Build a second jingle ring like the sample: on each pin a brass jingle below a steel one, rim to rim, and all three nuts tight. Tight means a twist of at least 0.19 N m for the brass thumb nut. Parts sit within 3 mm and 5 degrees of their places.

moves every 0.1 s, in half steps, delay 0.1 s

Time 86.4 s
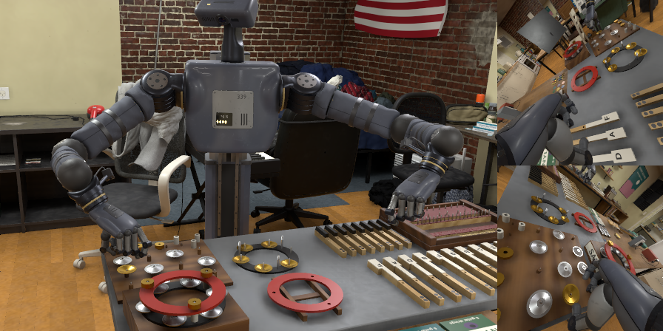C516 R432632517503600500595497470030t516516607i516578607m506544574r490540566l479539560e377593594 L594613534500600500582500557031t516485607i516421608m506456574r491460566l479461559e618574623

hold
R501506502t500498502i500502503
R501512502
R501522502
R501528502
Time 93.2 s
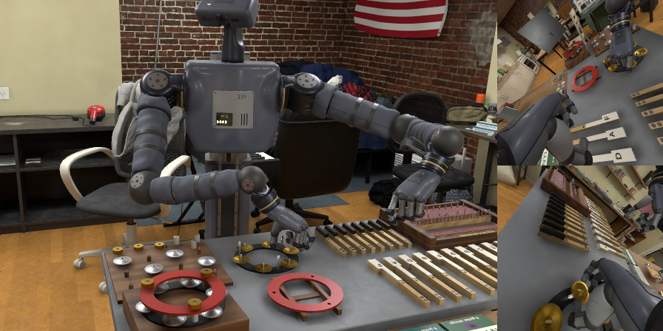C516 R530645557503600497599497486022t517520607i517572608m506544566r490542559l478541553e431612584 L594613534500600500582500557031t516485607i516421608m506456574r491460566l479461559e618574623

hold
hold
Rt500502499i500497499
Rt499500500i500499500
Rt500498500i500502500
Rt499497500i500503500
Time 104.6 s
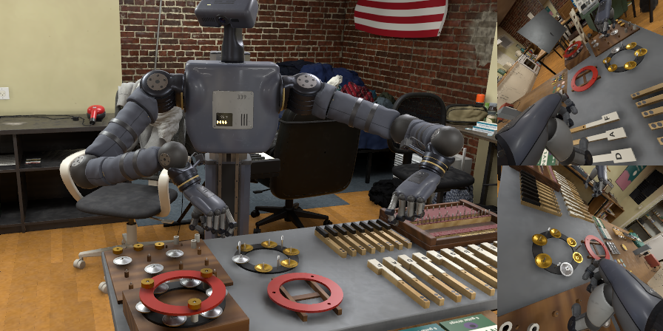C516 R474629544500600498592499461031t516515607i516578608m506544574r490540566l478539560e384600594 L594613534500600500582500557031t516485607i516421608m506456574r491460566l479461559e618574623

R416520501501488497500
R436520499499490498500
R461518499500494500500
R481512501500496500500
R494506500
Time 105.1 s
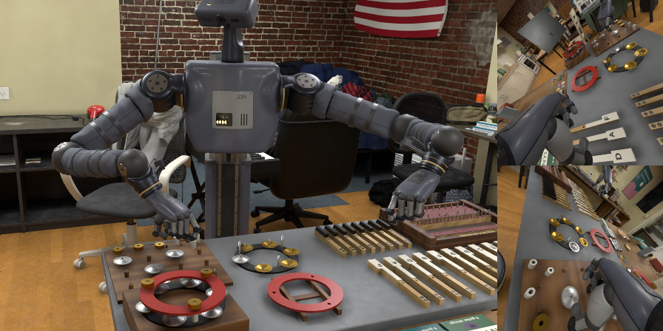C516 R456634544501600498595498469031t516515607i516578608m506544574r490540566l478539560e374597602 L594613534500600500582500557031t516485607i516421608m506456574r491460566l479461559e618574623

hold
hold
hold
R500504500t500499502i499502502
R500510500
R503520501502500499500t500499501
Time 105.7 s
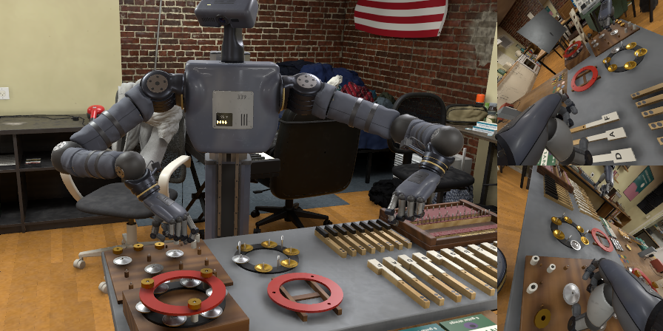C516 R456635544501600498595498470031t516515608i516578608m506544574r490540566l478539560e373597602 L594613534500600500582500557031t516485607i516421608m506456574r491460566l479461559e618574623

R503526501
R501528502
R500524500500500500500
R500518500
R500512500
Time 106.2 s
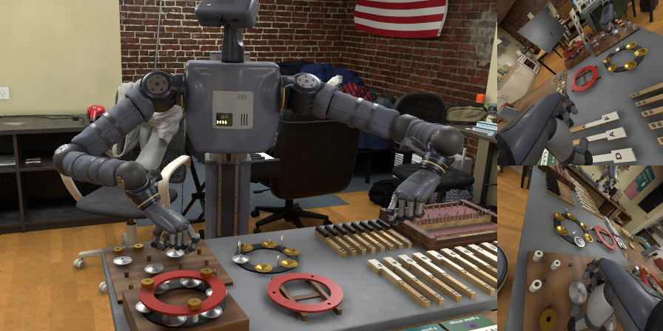C516 R456642544502600499595498470033t516514609i515580610m506544574r490540566l478539560e374599604 L594613534500600500582500557031t516485607i516421608m506456574r491460566l479461559e618574623

hold
hold
hold
Rt501505498i501495498
hold
hold
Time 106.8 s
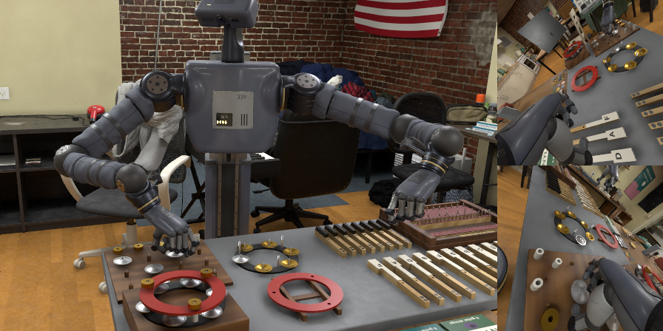C516 R456643544502600499595498470027t516518607i516576608m506544574r490540566l478539560e375599604 L594613534500600500582500557031t516485607i516421608m506456574r491460566l479461559e618574623

R498500501t500503499i501496499
Rt500504500i500495500
Rt500504500i500496500
R500500500t500500499i500499500
Rt500502499i500497498m500500498r500501498l500500498
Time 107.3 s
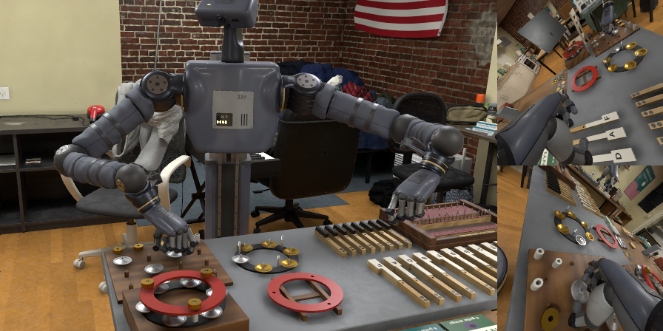C516 R456642544502600499595498470023t516520607i516573608m506544574r490540566l478539560e374599604 L594613534500600500582500557031t516485607i516421608m506456574r491460566l479461559e618574623

Ri501496498m500500497r500500497l501500497
R500500500t501503500m500500497r500500497
R498498501t501503499i501495499m500500497r500500497l501501497
R498496501m500500497r500500497
Rt500504499m500500497r500500497l500500498
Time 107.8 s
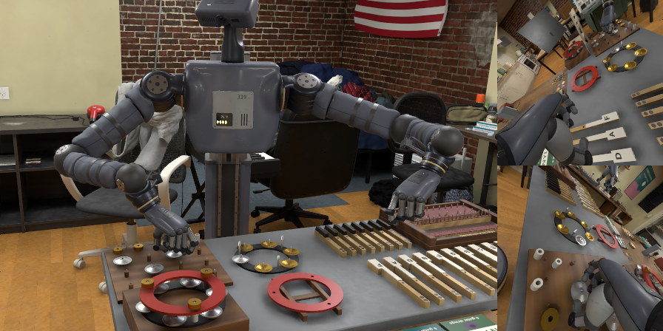C516 R456642544502600499595498470022t517521606i517572607m506544570r490540562l479540556e374599604 L594613534500600500582500557031t516485607i516421608m506456574r491460566l479461559e618574623

R500498500m500500497r500500497l500500498
hold
hold
R500486500m500500498r499501499l500501499
R502470499
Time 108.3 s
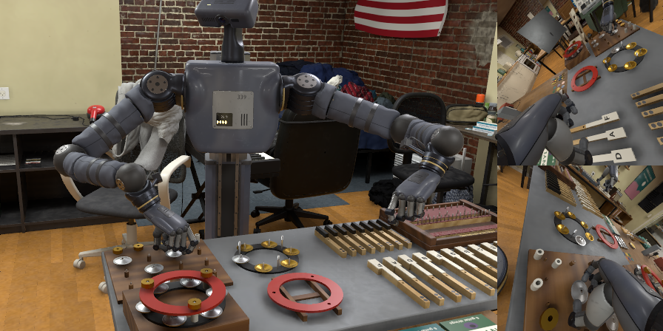C516 R456641544502600499595498470022t517521606i517572608m506544566r490540559l479540553e374599604 L594613534500600500582500557031t516485607i516421608m506456574r491460566l479461559e618574623

R508456503
R521448509
R545454518503500501500r500501499
R567468526503498501500
R585482532499498503500
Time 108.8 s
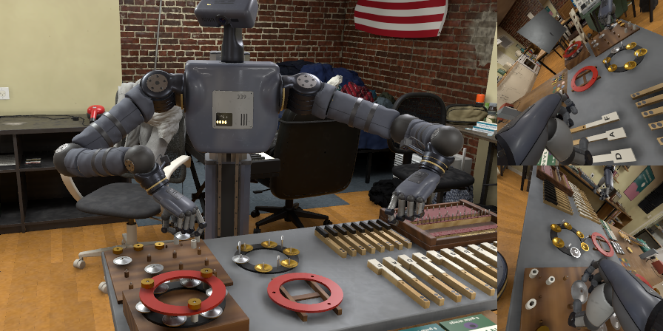C516 R465630548501600500596499471022t516521607i517572608m506544565r490542558l478541553e378598598 L594613534500600500582500557031t516485607i516421608m506456574r491460566l479461559e618574623

R594492537499498503500
R596500538496498502500
R594508538492498501500
R589516536491498499500
R579524534491498499500
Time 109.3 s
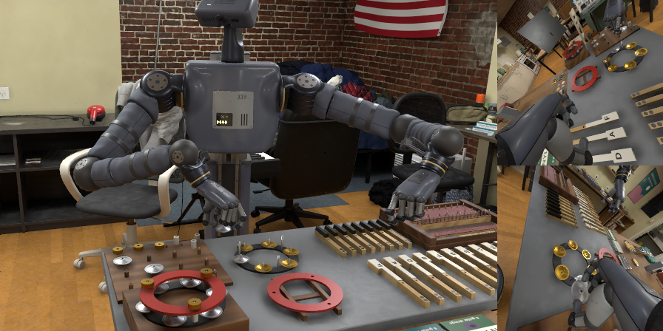C516 R491631558499600495596499472022t516521607i517572608m506544565r490542558l478541552e396607590 L594613534500600500582500557031t516485607i516421608m506456574r491460566l479461559e618574623

R558534525491498499500
R537540517
R516534508
R503524503
R498514501
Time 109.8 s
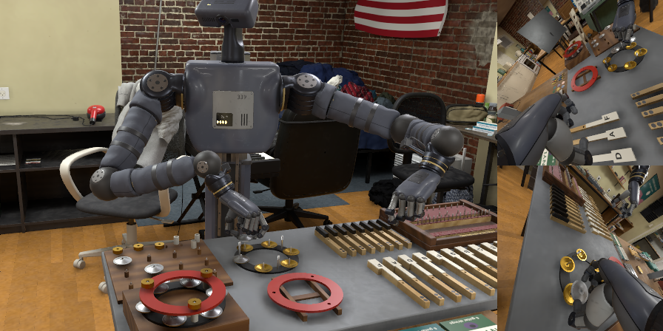C516 R500639561500600491596498473022t516521607i517572608m506544565r490542558l478541552e403612592 L594613534500600500582500557031t516485607i516421608m506456574r491460566l479461559e618574623

hold
hold
R500500500
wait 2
R500502500
R502502499
R502504499
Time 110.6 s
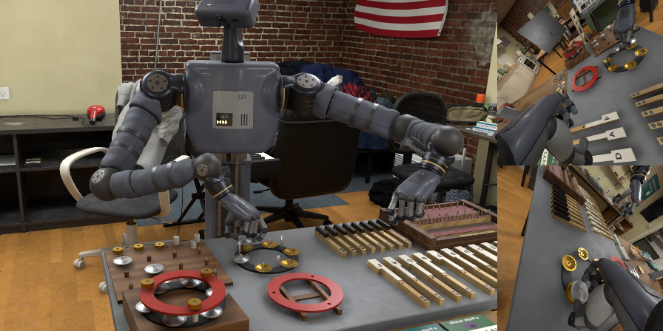C516 R500640561500600491596498473022t516521607i517572608m506544565r490542558l478541552e403612592 L594613534500600500582500557031t516485607i516421608m506456574r491460566l479461559e618574623

R501508497
R500512500
R500514500
R500514500
R500512500
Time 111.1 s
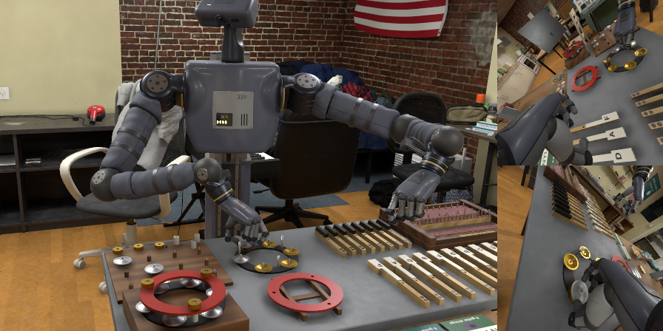C516 R500643561500600491596498473022t517521607i517572608m506544565r490542558l478541552e403613593 L594613534500600500582500557031t516485607i516421608m506456574r491460566l479461559e618574623

R500510500
hold
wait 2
Rt500502500i500498500
Rt501500500i500499500
Rt500498500i500502500
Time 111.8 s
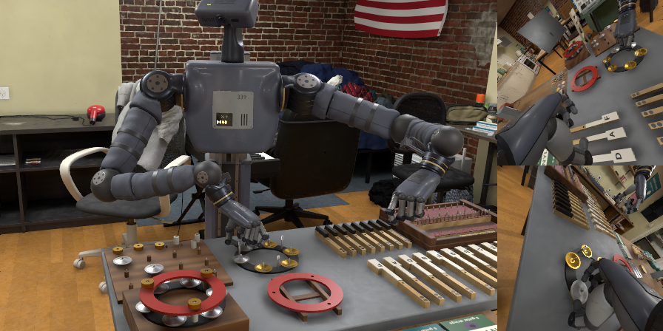C516 R500645561500600491596498473022t517521607i517572608m506544565r490542558l478541552e403614594 L594613534500600500582500557031t516485607i516421608m506456574r491460566l479461559e618574623

Rt500497500i500503500
Rt498496501i500505500
Rt499496501i499505500m500500502r500500502l500500502
Rm500499506r500499504l500500503
Rt500499500m500500506l500500503
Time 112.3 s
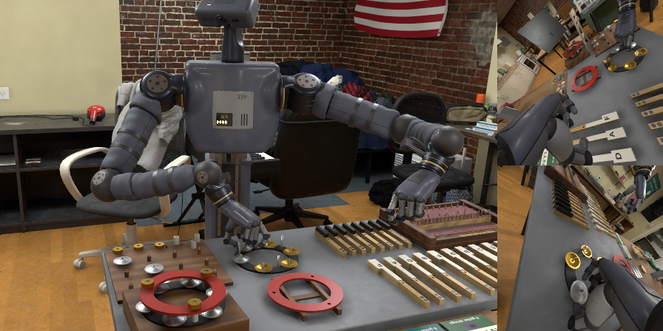C516 R500645561500600491596498473029t516516608i516577608m506544566r490542559l478541553e403614594 L594613534500600500582500557031t516485607i516421608m506456574r491460566l479461559e618574623

Rm500500506r500500504l501498503
Rm500500504l501498503
R498492501r500500502l501499503
R498478501r500500502l500500502
R497460497
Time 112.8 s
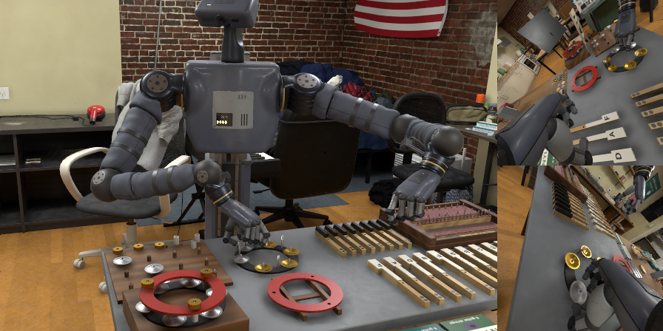C516 R500642561500600491596498473030t516516607i516578608m506543574r490541564l479539559e403613593 L594613534500600500582500557031t516485607i516421608m506456574r491460566l479461559e618574623

R494442492l500500501
R484438477503500501500r500499501
R470450454507500501500
R455466434509502501500
R444480417508502499500
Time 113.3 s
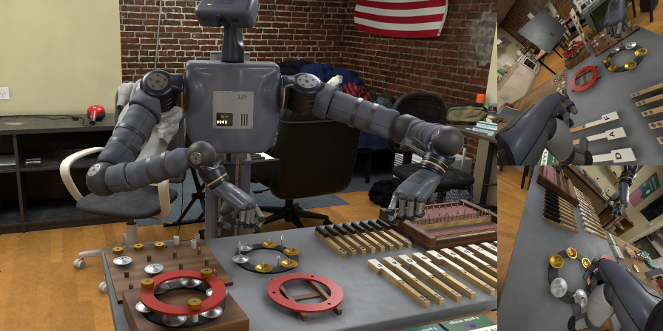C516 R494629552499600495596499473030t516516607i516578608m506543574r490540566l478539560e400605586 L594613534500600500582500557031t516485607i516421608m506456574r491460566l479461559e618574623

R439490411506502500500
R437498412506502500500
R439506413
R439512411500502500500
R441518416496504502500
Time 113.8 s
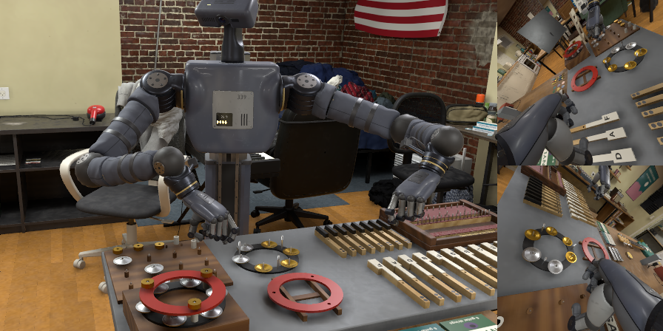C516 R479629530500600499596500472030t516516607i516578608m506543574r490540566l478539560e396600584 L594613534500600500582500557031t516485607i516421608m506456574r491460566l479461559e618574623

R447522427
R459520444
R474516465497500499500
R489512483
hold
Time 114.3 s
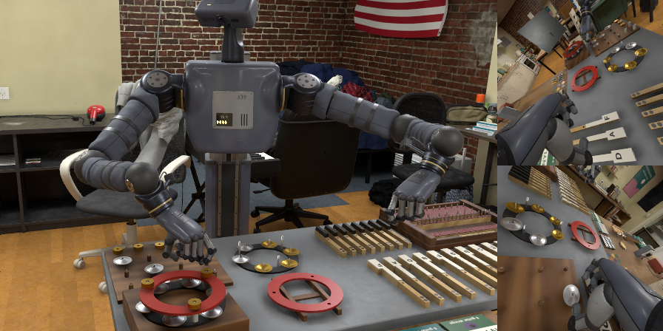C516 R467634514500600498595499470030t516516607i516578608m506543574r490540566l478539560e396597582 L594613534500600500582500557031t516485607i516421608m506456574r491460566l479461559e618574623

hold
hold
R500506500t500498501i500501502
R500512500
R501520502502500499500
R501524502
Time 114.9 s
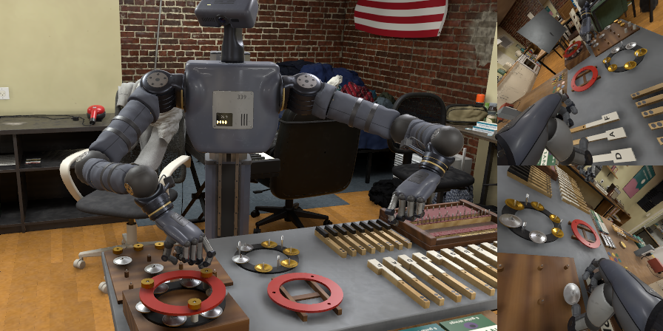C516 R467636514500600497595499470032t516514608i516579610m506543574r490540566l478539560e397598582 L594613534500600500582500557031t516485607i516421608m506456574r491460566l479461559e618574623

R500528500
R500526500
R500518500
R500510500
hold
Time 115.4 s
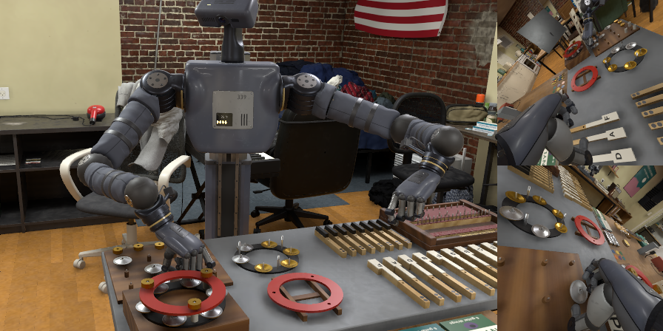C516 R467642514500600498595499470033t516514608i516579610m506543574r490540566l478539560e398600583 L594613534500600500582500557031t516485607i516421608m506456574r491460566l479461559e618574623

R501502502
hold
hold
Rt500504498i500496498
Rt501506498
Ri501496498
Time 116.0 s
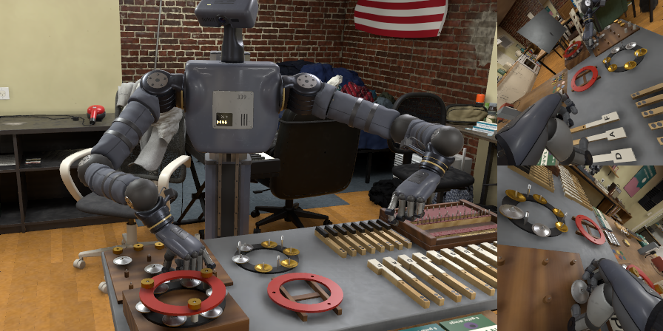C516 R468643514500600498595499470029t516516607i516577609m506543574r490540566l478539560e398600583 L594613534500600500582500557031t516485607i516421608m506456574r491460566l479461559e618574623

Rt501505499i501495499
Ri501495500
Rt500502500
Rt499500500i500499500
Rt499502500i500497499m500500497r500500497l501500497
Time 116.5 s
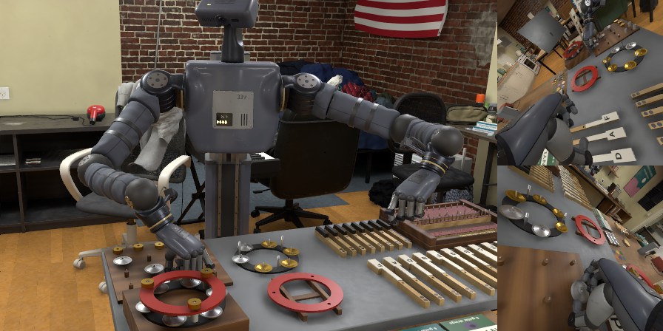C516 R468642514500600498595499470022t517520606i517573608m506543574r490540566l478539560e398600583 L594613534500600500582500557031t516485607i516421608m506456574r491460566l479461559e618574623

hold
R500500500t501504499i501495498m500500497r500500497
Ri501495499m500500497r500500497l500500498
R500498500m500500497l500500498
R500496500m500500497r500500497l500500498
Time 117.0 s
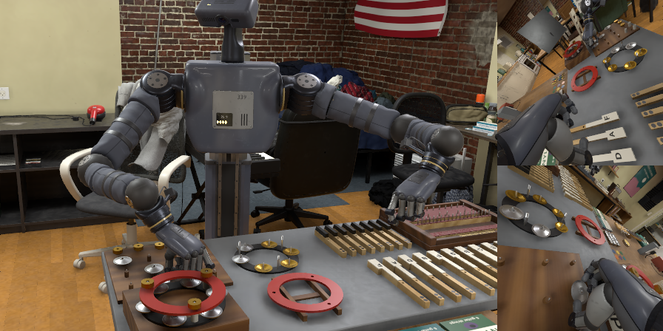C516 R468642514500600498595499470022t517521606i517573608m506543569r490540562l479539556e398600583 L594613534500600500582500557031t516485607i516421608m506456574r491460566l479461559e618574623

Rm500500497r500501498l500501498
hold
hold
R500486500m500501499r500501499l500501499
R501470502
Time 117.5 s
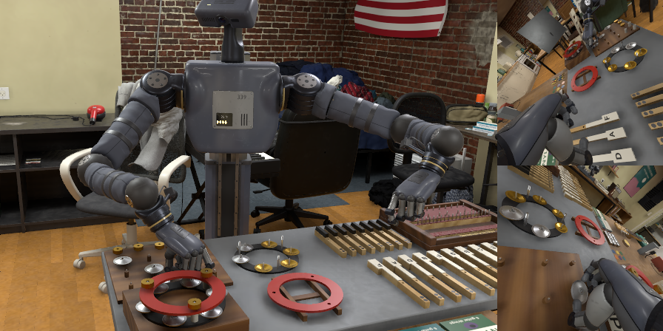C516 R468642514500600498595499470022t517521606i517572608m506543566r490541559l478540554e398600583 L594613534500600500582500557031t516485607i516421608m506456574r491460566l479461559e618574623

R509454505
R521448509502500499500
R545454518503500501500
R567468530503498501500
R583482537
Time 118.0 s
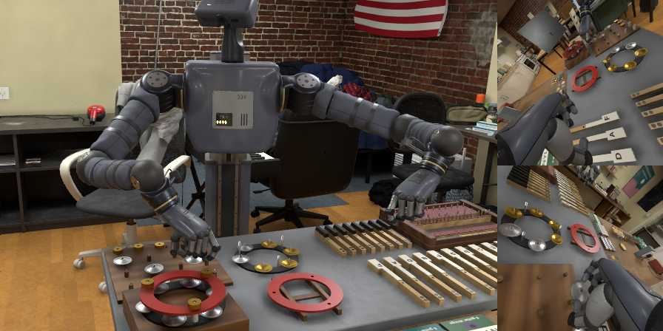C516 R473631517500600499595500470023t517521606i517572608m506544565r490541559l478541553e399597580 L594613534500600500582500557031t516485607i516421608m506456574r491460566l479461559e618574623

R591492540500498500500
R595502540496498502500
R593508541494498500500
R588516539491498499500
R578524537491498499500
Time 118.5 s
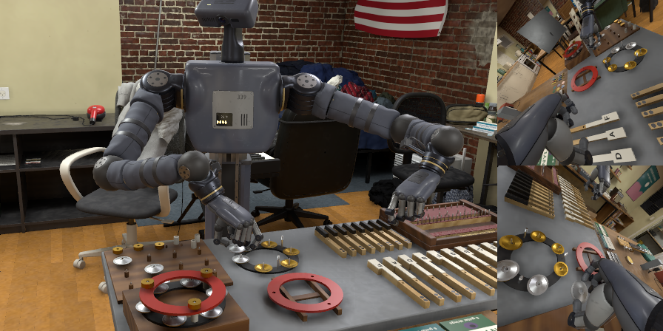C516 R500630528499600496596500472023t517521606i517572608m506544565r490541559l478541553e414601577 L594613534500600500582500557031t516485607i516421608m506456574r491460566l479461559e618574623

R559534527493498499500
R537540517
R516534508497500499500
R503526503
R498514501
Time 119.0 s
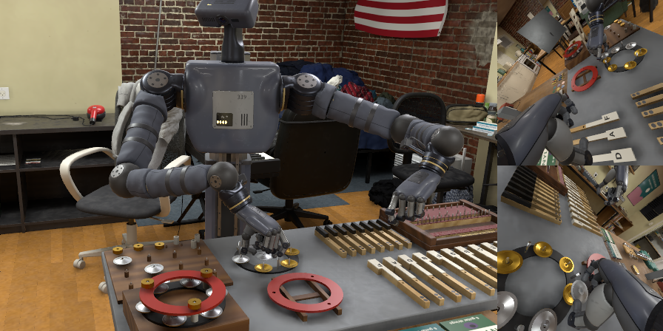C516 R511639533500600492596498473023t517521606i517572608m506544565r490541559l478541553e420606579 L594613534500600500582500557031t516485607i516421608m506456574r491460566l479461559e618574623

hold
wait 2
R500500500
R500502500
R500504500498500501500
R500504500
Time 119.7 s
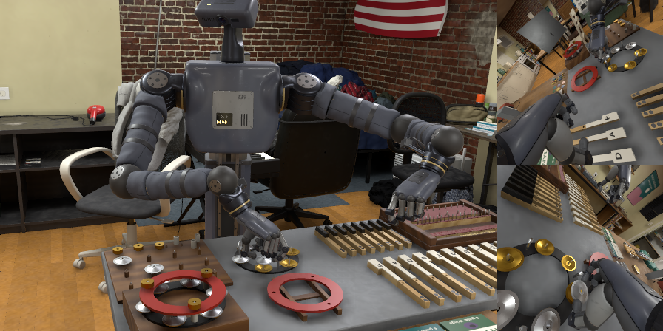C516 R511640533500600491596498473023t517521606i517572608m506544565r490541559l478541553e420606580 L594613534500600500582500557031t516485607i516421608m506456574r491460566l479461559e618574623

R502508499
R502512499
R500514500500498500500
R500514500
R500512500
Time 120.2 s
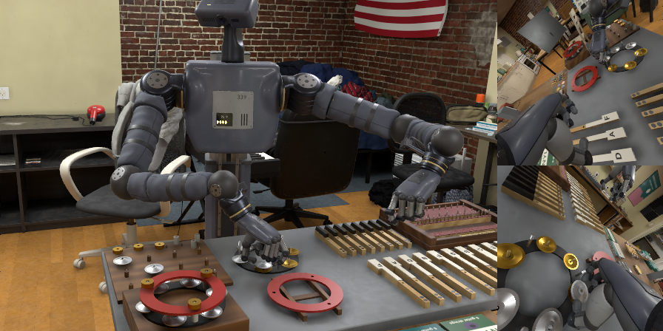C516 R511644533499600491597498474023t517521606i517572608m506544565r490541559l478541553e420607580 L594613534500600500582500557031t516485607i516421608m506456574r491460566l479461559e618574623

R500508500
hold
hold
hold
Rt499502500i500497499
Rt500500499i500499500
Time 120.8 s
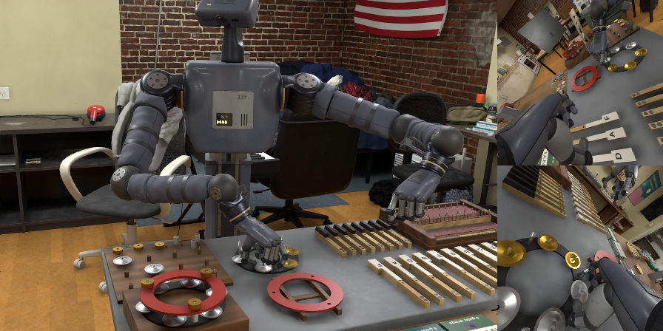C516 R512645533499600491597498474023t517521607i517572608m506544565r490541559l478541553e420607581 L594613534500600500582500557031t516485607i516421608m506456574r491460566l479461559e618574623

Rt500498500i500502500
Rt499497500i500503500
Rt499496501i500505500
Rt499496501i499505500m500500502r500500502l500500501
Rm500499505r500498503l500500503
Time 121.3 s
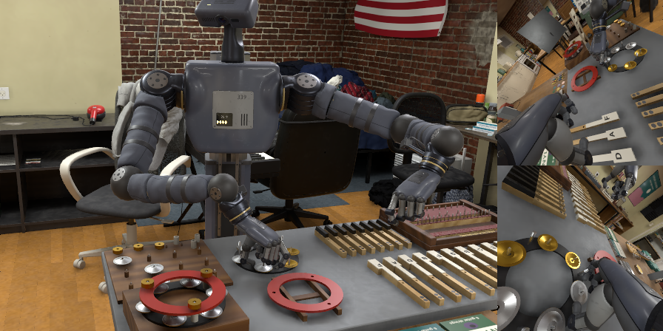C516 R512645533499600491597498474028t516517607i517576608m506544565r490541559l478541553e420607581 L594613534500600500582500557031t516485607i516421608m506456574r491460566l479461559e618574623

Rt500499500m500500506r500498503l501498505
Rm500500506r500498503
Rm500500504r500500502l501499503
R498494501r500500502l500500502
R498480501m500500501r500500502
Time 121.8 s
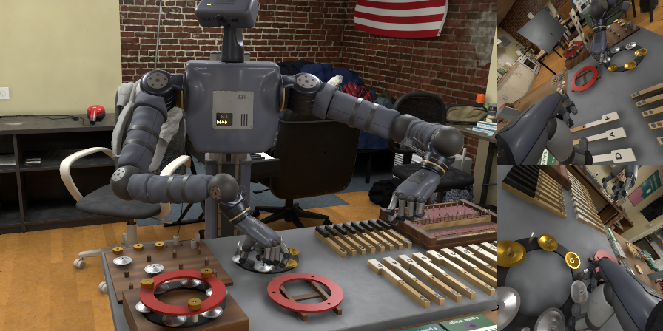C516 R511645533499600491597498474031t516515607i516579608m506544573r490539563l479539558e420607581 L594613534500600500582500557031t516485607i516421608m506456574r491460566l479461559e618574623

R497462499m500500501r500500502
R494444496r500501501e492474482
R479440491503502501500r500501501
R456450484504502500500
R435466473506500500500
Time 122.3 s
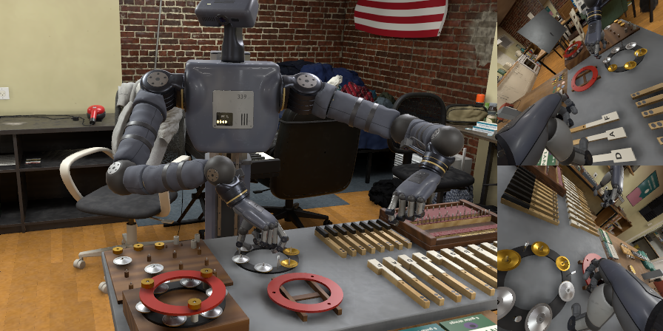C516 R508632532499600492596499473031t516515607i516579608m506544574r490540566l479539559e418603577 L594613534500600500582500557031t516485607i516421608m506456574r491460566l479461559e618574623

R417480463508500499500
R408490461509502501500
R405494460509502501500
R405496460506502500500
R405504460506502498500
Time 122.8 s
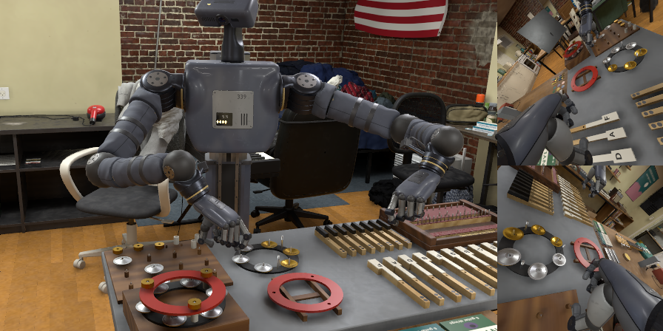C516 R482628521500600499596500472031t516515607i516579608m506544574r490540566l479539559e402597578 L594613534500600500582500557031t516485607i516421608m506456574r491460566l479461559e618574623

R405510460504502498500
R405514460502502499500
R411518464501502497500
R421520468501502497500
R442518477
